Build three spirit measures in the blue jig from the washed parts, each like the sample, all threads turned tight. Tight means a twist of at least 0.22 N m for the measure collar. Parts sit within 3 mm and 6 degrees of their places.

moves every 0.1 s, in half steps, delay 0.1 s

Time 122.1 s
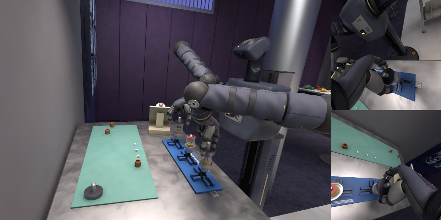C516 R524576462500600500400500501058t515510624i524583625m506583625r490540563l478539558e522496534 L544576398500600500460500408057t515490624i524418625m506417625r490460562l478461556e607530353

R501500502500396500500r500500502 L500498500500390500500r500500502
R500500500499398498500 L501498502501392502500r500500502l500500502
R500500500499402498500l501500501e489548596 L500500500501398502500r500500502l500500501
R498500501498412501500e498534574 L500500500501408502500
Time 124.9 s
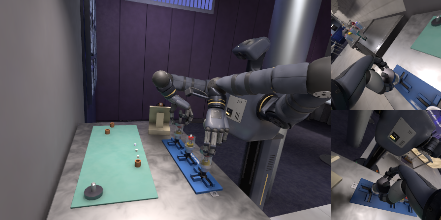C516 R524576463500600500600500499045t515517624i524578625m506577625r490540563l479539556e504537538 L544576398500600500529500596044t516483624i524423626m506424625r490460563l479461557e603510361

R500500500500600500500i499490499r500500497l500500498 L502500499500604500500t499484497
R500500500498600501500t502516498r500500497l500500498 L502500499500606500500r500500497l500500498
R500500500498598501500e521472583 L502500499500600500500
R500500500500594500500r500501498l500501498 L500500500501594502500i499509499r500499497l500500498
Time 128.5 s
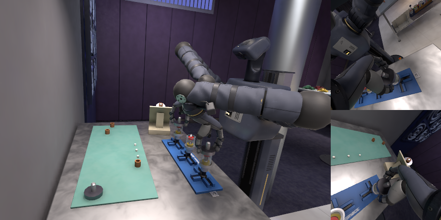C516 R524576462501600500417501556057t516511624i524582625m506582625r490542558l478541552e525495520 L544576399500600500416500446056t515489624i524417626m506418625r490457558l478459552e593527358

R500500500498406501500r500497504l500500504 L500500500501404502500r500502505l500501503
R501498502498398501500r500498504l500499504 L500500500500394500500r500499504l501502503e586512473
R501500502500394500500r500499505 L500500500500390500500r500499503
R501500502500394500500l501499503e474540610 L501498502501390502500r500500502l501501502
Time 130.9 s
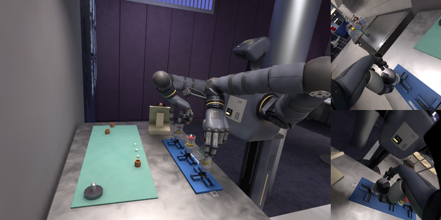C516 R524576462501600500596499529049t515514624i524578626m506579625r490540566l479539560e504538528 L544576398499600500498500600049t514486624i524421626m506422625r490460566l478461559e594506367

R500500500501500502500t500499500i500499500m500495500 Li500505500m500505500
R500500500501504502500t500501500i500499500m500499500 L500500500500502500500t501495500i500501500m500501500
R500500500501516502500t501508499i499497499m500498499r500501499l500500499 L500500500500514500500t501486499i499502500m500501499r500500497l501500498
R500500500500532500500t501515498i499494499m500495498r500500497l500500497 L498500501500534500500t502480497i499504499m500504498
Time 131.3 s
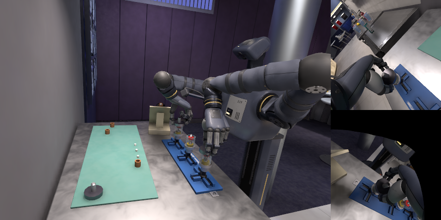C516 R524576463500600500595500531048t515514625i524577626m506576626r490540566l479539560e504538528 L544576398500600499496501600048t514488624i524425626m506425626r490460566l478461559e594506367

R500500500500552500500t502517498i499492499m500492498l501500497e497498544 L500500500500556500500t501483497i499507498m500506498r500500497l501499497
R500500500500572500500r500500497 L500500500502574499500t501484497i499510498m500509498r500500497
R500500500500588500500t502516497i499491499m500491498r500500497l501501497e503488585 L500502500502590499500r500500497l501500498
R500500500498600501500 L500502500500602500500r500500497l500500498
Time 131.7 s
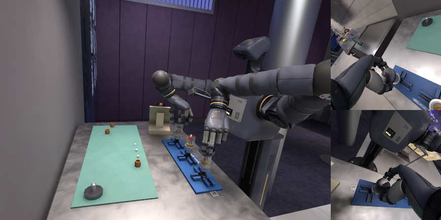C516 R524576463500600501599500484045t515516624i524576625m506577625r490540563l479539557e504537542 L544576398501600500544499590045t515483624i524423625m506424625r490460562l479460556e608513359

R500500500498602501500r500500497l500500498 L501500502499606503500t500483497r500500497l500500498
R500500500499598498500r500500497l500500498e520474582 L501500502501602502500
R500500500499594498500 L500500500500596500500r500499497l500499498
R500500500498588501500e527448556 L500500500500592500500
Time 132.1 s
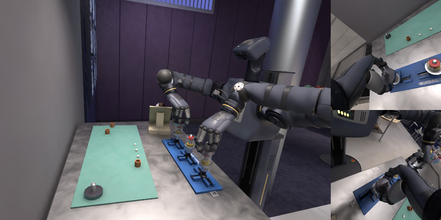C516 R524576462500600501560500420045t514516624i524575625m506576625r490540559l479540553e508531560 L544576399500600500595500533044t515484624i523424625m505425625r490460559l479460553e629530351

R500500500498586501500t502517497r500501498l500501498e531432539 L502500499500588500500
R500500500500582500500 L502500499501584502500t500483497i500509499m501508498r500499499l500499499
R500500500500576500500 L500500500501580502500
R500500500500574500500r499501499l500501499e525436492 L500500500500576500500
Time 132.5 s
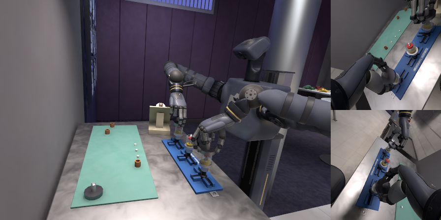C516 R524576462500600500508500400045t514516624i524575625m506576625r490541557l478541552e513520565 L544576399500600499597500475044t515484624i524424625m506425625r490459557l478459552e635536351

R500500500500574500500 L500500500499578498500t499483497r499499499
R500500500500576500500e504468465 L500500500500580500500e460504496
R500500500500580500500t503517498r500502499 L500500500500582500500
R499500498502590499500 L499502498499590498500
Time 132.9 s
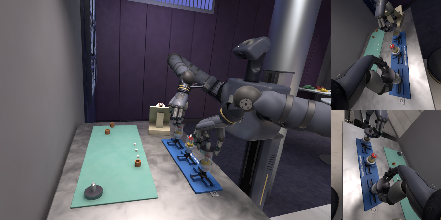C516 R524576463500600500446500416045t514516624i524575625m506576625r490541556l478542551e517508558 L544576399500600500560500420044t514484624i525424625m506425625r490458556l478458551e628537350

R501500497502598499500 L500500500500602500500
R501500497500604500500e521448389 L500500500500608500500
R502500499503608501500 L500500500500610500500
R502502499503608501500 L500500500500610500500e404480524
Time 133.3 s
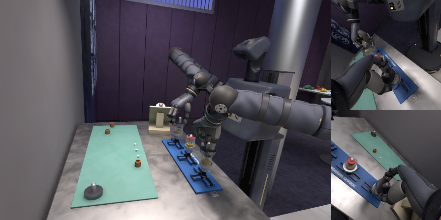C516 R524576462501600499406500465045t514516624i524575625m506576625r490543556l478542551e519500542 L544576399500600500496500400044t514484624i525424625m506425625r490457556l478458551e613535351

R502502499502606499500e527484399 L500500500497608499500e412474528
R503502501502600499500 L500500500497602499500
R503502501502588499500 L500500500497590499500t501483497e439490526
R503502498503570498500 L501500497498572501500e460480522
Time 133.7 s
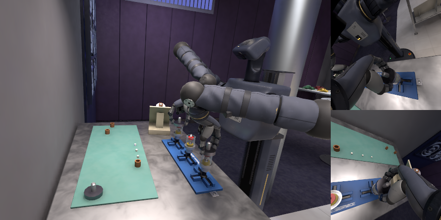C516 R524576463499600499410500543045t514516624i524575625m506576625r490543556l478542551e524495521 L544576399500600501424500434044t514484624i525424625m506425625r490457556l478458551e594532356

R503502498503550498500 L502500499498552501500e472474520
R504500500501526497500 L500500500497528499500
hold
R502502499502502499500
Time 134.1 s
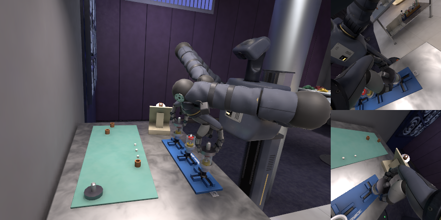C516 R524576463500600500433500574045t515516624i524575625m506576625r490543556l478542551e526496515 L544576399500600500405501470044t514484624i525424625m506425625r490457556l478458551e587528360

hold
hold
Rt502513498i500494499m499494499 Lt501487498i499506499m500506499
R499500498499498498500t501504500i500498500m500498500 L500498500498498501500t500496500i500502500m500502500
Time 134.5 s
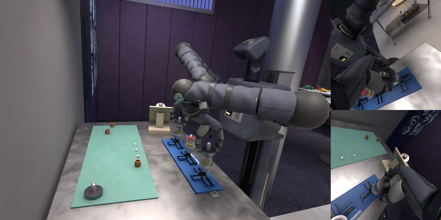C516 R524576463500600500433499574045t515516624i524576625m506576625r490543556l478542551e526496514 L544576399500600500405500470044t514484624i525424625m506425625r490457556l478458551e587528360

Rt500499500i500501500m500501500 L500498500501496502500t500501500i500499500m500499500
R502500499500494500500t500498500i500502500m500502500 L501500497501494502500t500502500i500498500m500498500
R502500499500478500500t500497500i500503500m500503500 L501500497500478500500t500503500i500497500m500497500
R500500500500460500500t500496500i500504500m500504500 L500500500500458500500t500504500i500496500m500496500e523496491
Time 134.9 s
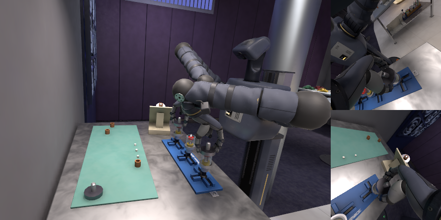C516 R524576463500600500427500568050t515514625i524579626m506579625r490543556l478542551e525496515 L544576398500600500408500462050t513487624i525422625m506422625r490457556l478458551e589528360

R500500500498440501500t500496500i500505500m500504500r500498504l500499504 L501500502500438500500t501504500i500495500m500495500r500501502l500501501
R501500502500422500500t500498500i500503500r500499503l500499503 L501498502500420500500t501502500i499497500r500502506l501502505
R501498502500408500500r500498506l501498506e483500572 L500498500500404500500t501500500r500500505l500501504e572508472
R500500500500398500500l500500503 L500500500501394502500r500500503l500501503
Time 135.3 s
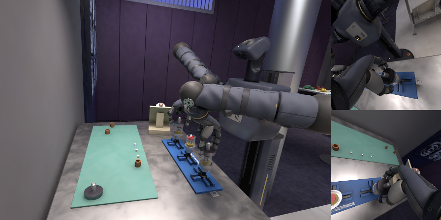C516 R524576462500600500402500517057t515510625i524583626m506583625r490541560l478540554e522496527 L544576398500600499445500416057t514490624i524418625m506417625r490459561l478460555e600529355

R500500500500394500500l500500503e474524603 L501500502501390502500r500500502l500500502e598514475
R501500502499394498500r500500502l500500502 L500500500500390500500r500500502
R501500502497396499500r500500502e479548614 L500498500500392500500r500500502l501500502
R498500501497400499500r500500502 L500500500501396502500r500500502
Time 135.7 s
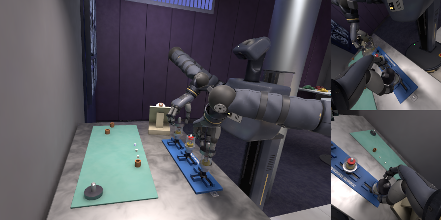C516 R524576462500600500420500440057t515510625i524583626m506583625r490540563l478540558e517504550 L544576398501600499526499404057t514489624i524417625m506417625r490459563l478460557e621533351

R500500500500410500500r500500502l501500501e494540581 L500500500501406502500r500500502l500500502
R500500500500420500500r500500502 L502500499501416502500l500500501
R500500500499424498500 L502500499501420502500r500501501
R497500499499426498500l500499501 L501500502500422500500l501501501
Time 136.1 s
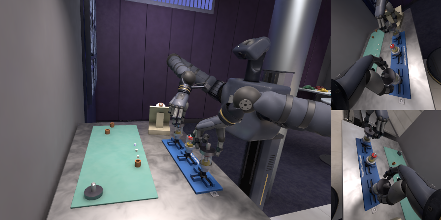C516 R525576462500600501473501404057t515510625i524583626m506583625r490540566l479540559e515513563 L544576398500600500581500441057t514489624i524418625m506417625r490459565l478460559e634537350

R496500500497426499500e477568516 L499498503500424500500r500501501e514494503
R498500501499426498500 L498498501500422500500
R498500501500420500500 L498500501500418500500
R500500500500416500500 L500500500500414500500
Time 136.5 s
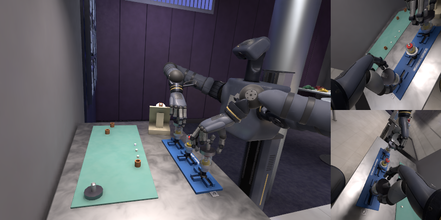C516 R524576463500600500522500402057t515510625i524583626m506583625r490540566l479539560e512524565 L544576399500600500599500490057t514489624i524417625m506417625r490460566l479461560e635536351

R500502500500412500500 L499500498500410500500
R500502500500408500500e476538435 L499500498500406500500
R500502500500404500500 L498502501499400498500
R500500500500400500500e485518411 L498502501501394497500e383422539
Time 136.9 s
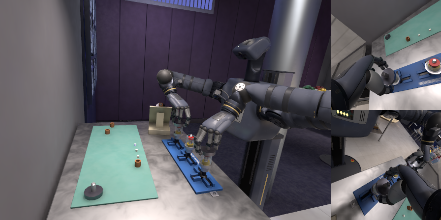C516 R524576463500600500585500447057t515510625i524583626m506583625r490540566l478539560e505537550 L544576398499600500576500564057t514489624i524417625m506417625r490460566l479461560e617522354

R499500498500400500500 L500500500499394498500
R499500498501406502500e498504412 L502498499499402498500e405448549
R500502500501420502500t500505500i500495500m500495500 L503500501501416497500t501495500i500505500m500505500e429456546
R500500500501438502500 L503500501501436497500
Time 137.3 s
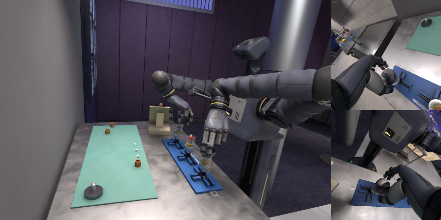C516 R524576462501600499600499508057t515510625i524583626m506583625r490540566l478539560e504538536 L543576398499600500521500598057t514489624i524418625m506417625r490460566l479461560e600512361

R501500502501460502500i500495500m500495500 L501500502499460498500t500495500i500505500m500505500e473474528
Rt500499500i500495500m500495500 L500500500499482498500t500496500i500505500m500505500e491474520
Ri500499500m500495500 L501498502500498500500t500501500i500505500m500501500
R502500499501502502500i500501500m500495500 L501500502t501496499i500502499m500502499
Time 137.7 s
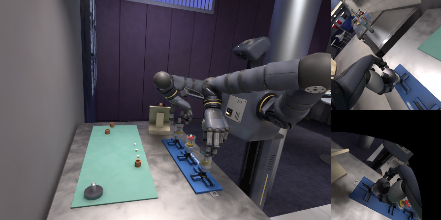C516 R524576463501600500595499531049t515512625i524577626m506576626r490540566l478539560e504538528 L544576398500600500495500600048t515486624i524424626m506423626r490460566l479461560e594506367

R501500497501512502500t501513499i499494499m500496499r500500499l500500499 L500500500500510500500t501481497i499508499m500508498r500500498l500499498
R499500498500528500500t502527495i499487498m500490497r500500497l501500497 L500500500500528500500t502468492i498514497m499514496r500500497l501500497e519500493
R498500501500544500500t503538490i498481496m500485494 L500498500500548500500t503464490i498517496m499517495l501500497
R501500502500562500500m500484494r500500497l501501497e498494558 L500500500500566500500t503464490i498519496m499518495r500500497l501500497
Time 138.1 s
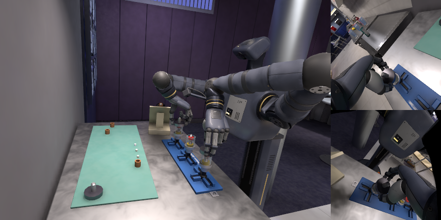C516 R524577462500600500599500512045t515516624i524577626m506575626r490540564l479539557e504539532 L544576398500600500516500599044t515483624i523424625m506424625r490460564l479461557e598507365

R500498500498578501500t503536489i497479495m499481493r500500497l501501497 L500500500500582500500r500500497
R500498500498590501500e505490584 L500500500500594500500t502464489i499519496l500500498
R500500500500596500500r500500497l500500498 L500500500500600500500r500500497l500500498
R500500500500596500500e516476584 L503500501500600500500
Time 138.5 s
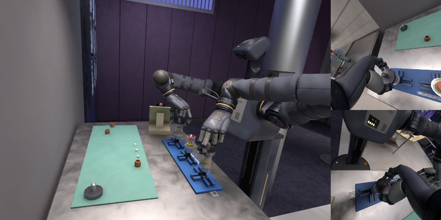C516 R524577462500600501585501448044t515516624i524576625m505574625r490540560l479540554e505536550 L543576399500600500576500565044t515483624i524425625m506425625r490460560l479461554e617518355

R500500500500594500500r500501497l500500498 L502500499500598500500r500499497l500499498
R500500500497590499500 L500500500500594500500
R500498500497586499500e527452552 L500500500501590502500
R500498500500580500500t504537489m501482494r500501498l500501499e531430531 L500500500501586502500r500499498l500499499
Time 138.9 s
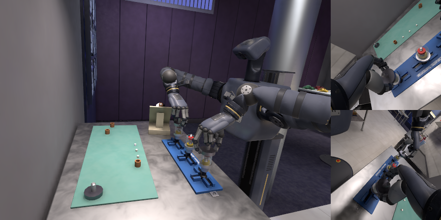C516 R524577463500600500532500405044t514516624i524576625m505574625r490541558l479540552e510528564 L544576399500600499600500499044t515483624i524425625m506424625r490459558l479460553e633533351

R502498499500578500500 L501500497500582500500
R502498499500576500500 L499500498502578499500
R500500500499574498500r499501499l500501499e523436488 L498500501502578499500r500498499l500499499
R499500498500574500500e514450473 L500500500502578499500e470498497
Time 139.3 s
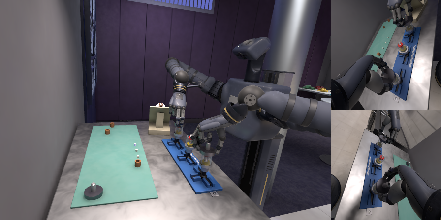C516 R524577463500600500475500403044t514515624i524576625m506574625r490542556l478541551e516513564 L544576399500600499581500441044t515483624i524425625m506424625r490458556l478459551e634536351

R501500497500580500500e494482456 L500500500502584499500
R499500498500590500500 L500502500500592500500
R497500499500590500500 L498500501500594500500
R499500498501584502500 L500500500499588498500
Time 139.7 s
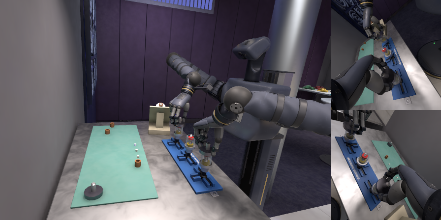C516 R524577463500600499427500431044t514515624i524576625m506574625r490542556l478542551e515509556 L544576399499600499535500406044t515483624i524425625m506424625r490457556l478458551e626535350

R501500497503572501500 L500502500499574498500
R501500497502556499500 L500500500501558497500
R500500500500534500500 L500500500501536497500
R500500500t507537489m499482494r500501500
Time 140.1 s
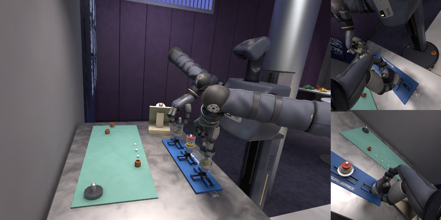C516 R524577462500600499403500474044t513516624i524575625m506574625r490542556l478542551e517502539 L544576399500600501483501401044t515483624i524425625m506424625r490457556l478458551e610532352

R502500499502504499500
L500500500498500501500t501464489m500517494
hold
hold
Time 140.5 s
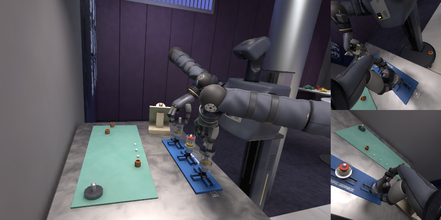C516 R524576462500600500403500476044t515516624i524576625m505574625r490543556l478542551e517502539 L544576399500600500482500402044t515483624i524425625m506424625r490457556l478458551e610532352

R500500500500514500500 L500500500500514500500e484492505
R500502500500536500500 L500500500500538500500
R499502498500550500500e515482448 L500500500500550500500
R499500498500554500500 L500502500500552500500
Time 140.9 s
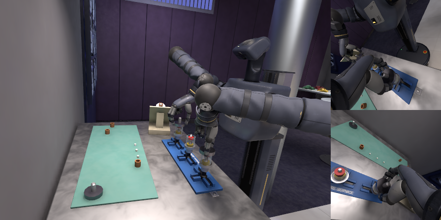C516 R524577462500600499400500499044t515516624i524576625m506574625r490543556l478542551e519500532 L544576399500600500460500408044t515483624i524425625m506424625r490457556l478458551e604531353

R502500499502540499500 L500500500500540500500
hold
R500502500500504500500 L498500501
hold
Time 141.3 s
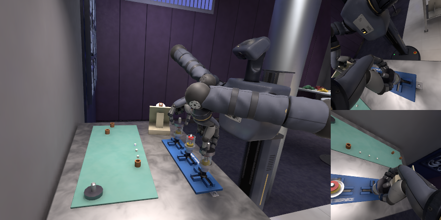C516 R524577462500600500401500516044t514516624i524575625m506574625r490543556l478542551e520499527 L544576399500600500445500417044t515483624i524425625m506424625r490457556l478458551e600531354

hold
R500500500500514500500 L500500500500514500500
R500500500500534500500 L500500500500536500500e472488512
R500500500502548499500 L500500500500548500500
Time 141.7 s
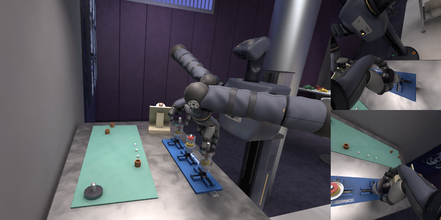C516 R524576462500600500403500523044t514516624i524575625m506574625r490543556l478542551e520498526 L544576399500600500438500421044t515483624i524425625m506424625r490457556l478458551e599531355

R500500500502550499500 L500500500500550500500
R501500502500536500500 L500500500498536501500
R501500502500516500500t509537489 L500500500497516499500
R501500502499506498500 Lt497464489m500516495
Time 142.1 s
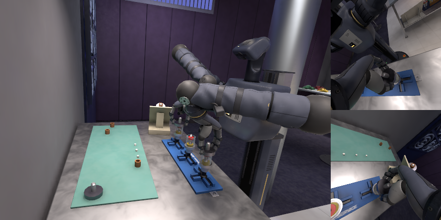C516 R524577462499600500414499551043t511516624i524574625m506574625r490543556l478542551e522499519 L544576399500600500418500443044t518483624i523424625m506425625r490457556l478458551e592529358

R500500500t511537489 L500500500500502500500
hold
R500500500500506500500 L500500500500508500500
R500500500500514500500t512537489 L500500500500514500500t496464489
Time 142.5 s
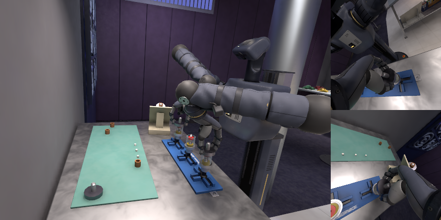C516 R524577463500600500414500551043t512516624i524574625m506574625r490543556l478542551e522499519 L544576399500600500417500444044t518483624i523424625m506425625r490457556l478458551e592529358

R500500500500518500500 L500500500500518500500
R500500500500520500500 L500500500500520500500
R500500500500516500500 L500500500500516500500t495464489
hold
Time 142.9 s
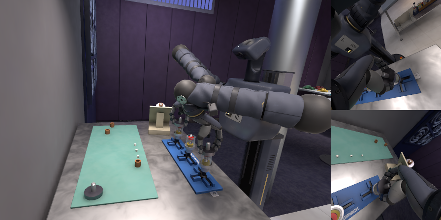C516 R524577462499600500421499561043t513516624i524573625m506574625r490543556l478542551e522499517 L544576399500600500411500454044t518483624i523424625m506425625r490457556l478458551e590530359

hold
R500500500499502498500t509527494i498488498m499486496 L500500500500500500500t496474494i499514498m500511497
R500500500499500498500t503508499i499497499m500496499 Lt498492499i500504499m500503499
R500500500500498500500t500499500i500501500m500501500 L500500500500498500500t500501500i500499500m500499500
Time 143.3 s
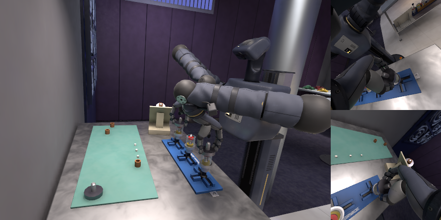C516 R524577462500600500421500561044t513515624i525573625m506575625r490543556l478542551e522499517 L544576399500600500411500454045t518484624i523424626m506425625r490457556l478458551e590530359

R502500499500496500500t500498500i500502500m500502500 Lt500502500i500498500m500498500
R502498499500496500500t500497500i500503500m500503500 L500500500500496500500t500503500i500497500m500497500
R500498500500496500500t500496500i500504500m500504500 Lt500505500i500496500m500496500
R501500502500496500500t501494500i499508500m500508500r500499502l500499501 L500498500500496500500t498506500i500493500m500493500r500501502l500501501
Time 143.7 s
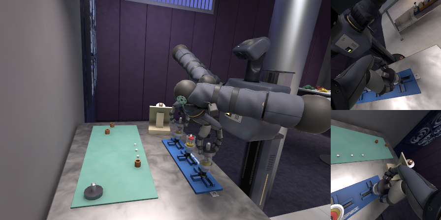C516 R524576462500600500419500558051t513512624i525577625m506579625r490543556l478542551e522499518 L544576399500600500413500451052t518487624i523420626m506421625r490457556l478458551e590530358

R501498502500496500500t502497500m500505500r500498506l501498505 L500496500500494500500t498504500i500495500m500495500r500502506l501502505
R500482500t502499500r500499504l500498504 L500482500t498502500m500496500r500502505l500502504e504484502
R498464501500498500500t501501500i500501500r500497504 L498466501m500499500r500503504l501501506
R488446507500492500500r500498504l501499503e511476533 L489452497500490500500t499500500r500502503
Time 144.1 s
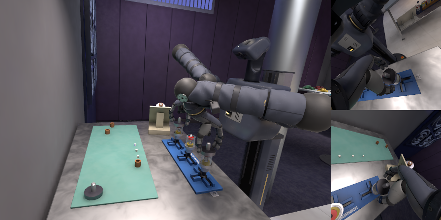C516 R524573462500600500417500556060t515509624i524583625m506584625r490541561l478539555e523497520 L544573398500600500414500449061t516491625i523415626m506415625r490460561l478460556e591527359

R470436516500484500500t500505500i500495500m500496500r500499505l501500505e508476551 L477448493500478500500r500501503l501500504
R447440528500472500500t500513500i500488500m500488500e496488578 L460462489498462501500
R424452537500460500500i500488500m500488500r500501502e485504598 L448478485498450501500r500500502
R412468544500454500500t500510500i500495500m500494500e482520608 L440490483500442500500r500499501
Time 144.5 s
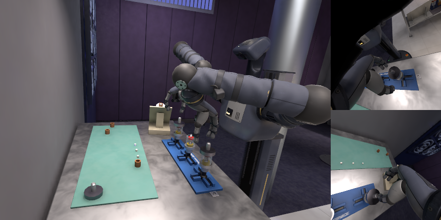C516 R515561467500600500409500542044t515517624i524575625m506576626r490540566l479539559e523494530 L537564396500600500428500431061t515491625i523415626m506415625r490461564l479461559e590524360

R409480547500450500500t500503500i500497500m500496500e483532609 L435498481500438500500r500499501
R409488547500448500500t500502500i500498500e486544607 L436504480501438502500
R408496545500448500500t500502499i500497500m500497499r500500499l500500499e491550600 L438508479501438502500
R408502545499448503500t500501500i500499500m500499500r500500499l500499500 L437514478500438500500
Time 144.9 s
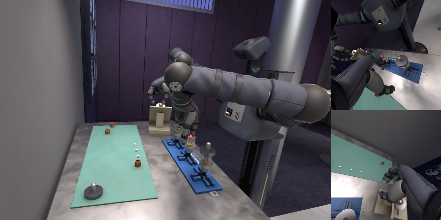C516 R495557477501600500400501504032t515523624i524570625m506570626r490540566l479539560e520501554 L523564392500600500467500406061t515491625i523415626m506415625r490460565l479460560e588524361

R408506545499450503500r500500501 L435516479498438501500
R409514547500450500500r500500501 L436518480499438503500
R409518547500448500500 L436520480499438503500e498500501
R410524544498450501500l500501500 L435522479498438501500e498496504
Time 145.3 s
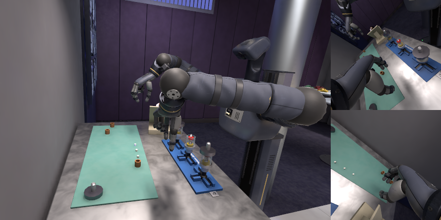C516 R472559489501600501408501461031t515524624i524570625m506569626r490540566l478538560e519517575 L507568387501600500520500402061t515491625i523415626m506415625r490460566l479460560e586526362

R410528544498450501500 L435522479498438501500e495500503
R411534543498452501500 L436524480499438503500e494504501
R415542541498454501500 L436526480499436503500e491496505
R421550539500454500500 L436528480501436502500
